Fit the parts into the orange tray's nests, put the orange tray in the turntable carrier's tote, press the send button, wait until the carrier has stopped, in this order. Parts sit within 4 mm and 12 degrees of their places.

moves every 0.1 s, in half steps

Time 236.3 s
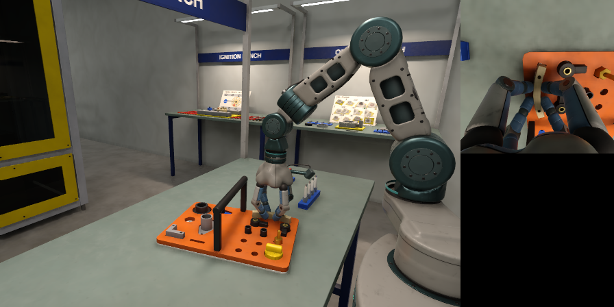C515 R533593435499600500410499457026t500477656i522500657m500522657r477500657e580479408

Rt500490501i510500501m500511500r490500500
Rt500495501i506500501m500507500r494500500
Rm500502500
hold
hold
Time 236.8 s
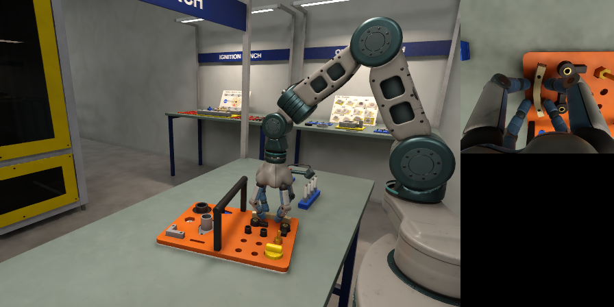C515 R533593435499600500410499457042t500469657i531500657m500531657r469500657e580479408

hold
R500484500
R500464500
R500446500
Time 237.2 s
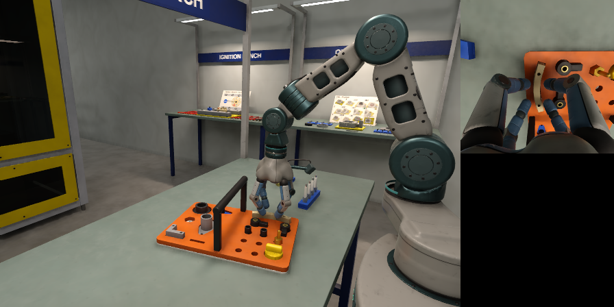C515 R533590435499600500410499457042t500469657i531500657m500531657r469500657e582478407

R500440500
R499448504
R503462513500502500500
R510478539500506500500
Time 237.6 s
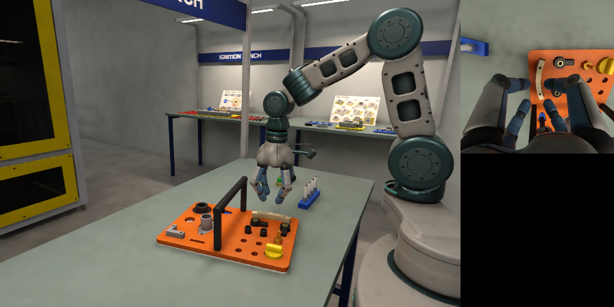C515 R533578436498600500410498457042t500469657i531500657m500531657r469500657e587476404

R517488568498510498500
R523494589498512498500
R525494598500512500500
R526494602502514500500
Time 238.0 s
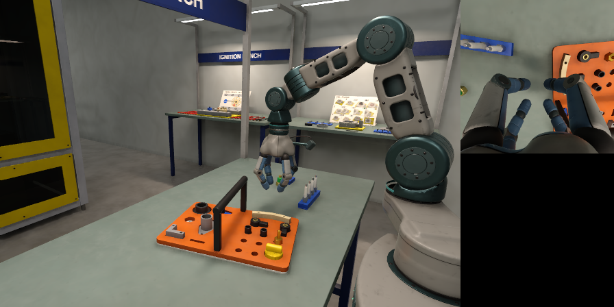C515 R538577455499600499406498465042t500469657i531500657m500531657r469500657e586478411

R526494602502514500500
R524494602500514498500e492526552
R524492602502514498500e494530554
R526494602502514498500
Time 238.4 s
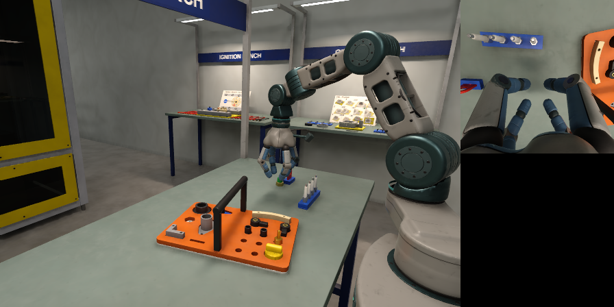C515 R543575476500600499403499475042t500469657i531500657m500531657r469500657e584483422

R526494602502512500500
R524494602502512500500
R526494602502514500500
R523494596502514500500
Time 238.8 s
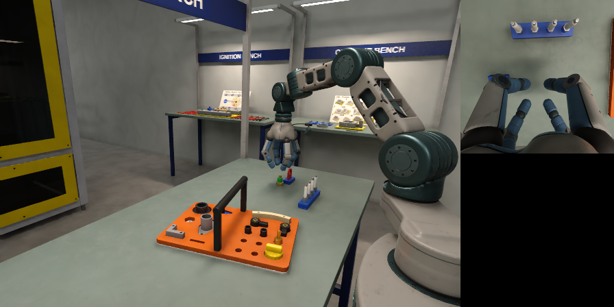C515 R548574495499600499401499483042t500469657i531500657m500531657r469500657e582491434

R521496587502512498500
R516496565502508498500
R509498541
R504498519502502500500
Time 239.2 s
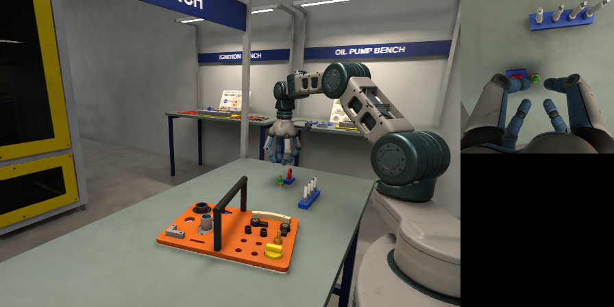C515 R552573510500600500401500489042t500469657i531500657m500531657r469500657e579499443

hold
hold
hold
hold
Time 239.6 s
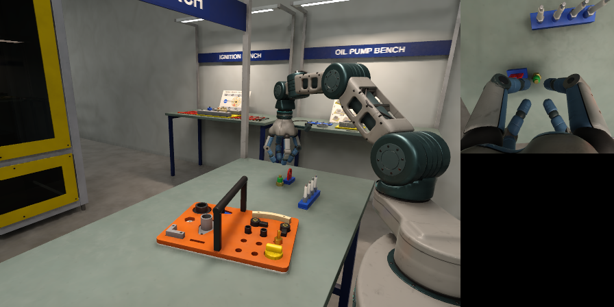C515 R552573510500600500401500489042t500469657i531500658m500531657r469500657e579499444

R500516502500498500500t500501499i497500499m500498499r502500499
R499534504500494500500t500506498i490500497m500491497r509500497
R499550504500492500500t500502499i497500499m500497499r503500499
R497554503500492500500t500506498i490500496m500490497r509500497
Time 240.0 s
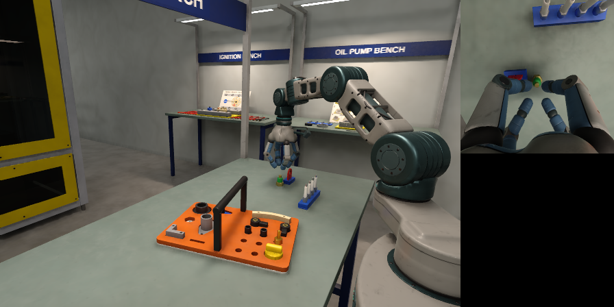C515 R552579511500600500401500486033t500473656i525500656m500526656r474500655e579501445

R497558503500494500500t500499502i503500502m500502502r498500502
R500556502t500502500i495500499m500496499r504500499
R500548500t500498502i505500503m500505503r496500503
R500534500
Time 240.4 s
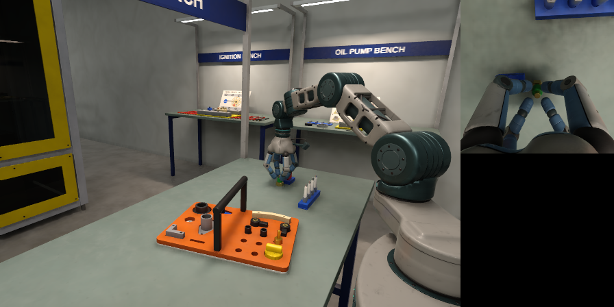C515 R552592511500600500401500483032t500474657i524500656m500525656r475500656e578505447

R500520500m500504502r497500502
hold
Ri501500500
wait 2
Rt500505500i495500500m500494500r505500500
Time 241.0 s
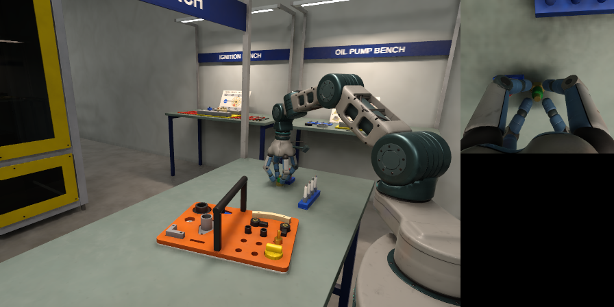C515 R552593511500600500401500483036t500473658i527500658m500527658r473500658e578506448

hold
Rt500505500i495500500r505500500
Rt500505500i495500500m500494500r505500500
Rt500505500i495500500m500494500r505500500
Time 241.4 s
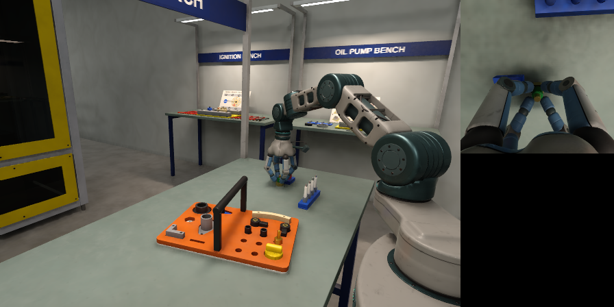C515 R552593511500600500401500483024t500478658i522500658m500521658r478500658e578506448

Rt500505500i495500500m500494500r505500500
Ri494500500m500497500r506500500
Rt500502499i498500499m500497499r502500499
Rt500507496i490500495m500489494r510500495
Rt500512493i482500489m500480489r518500489
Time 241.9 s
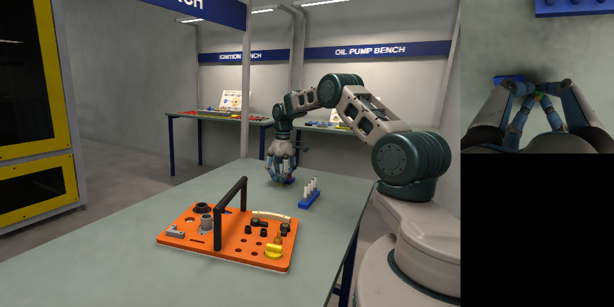C515 R552593511500600500401500483019t500481658i519500659m500519659r481500658e578506448

Rt500516491i476500486m500475485r523500486
Rt500515492i477500487m500476486r522500487
hold
Rt500514493r521500488
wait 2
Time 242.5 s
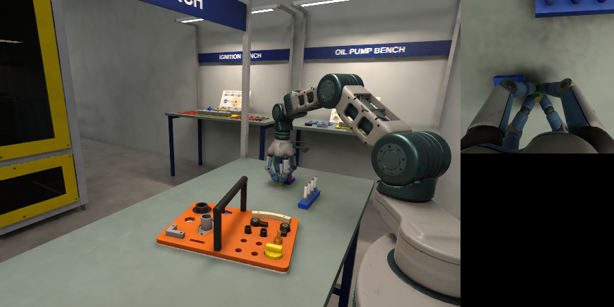C515 R552593511500600500401500483015t500483657i518500657m500517658r483500657e578506448

R500480500e505498495
R498458500e506490491
R497434497e503478486
R492426490e500472484
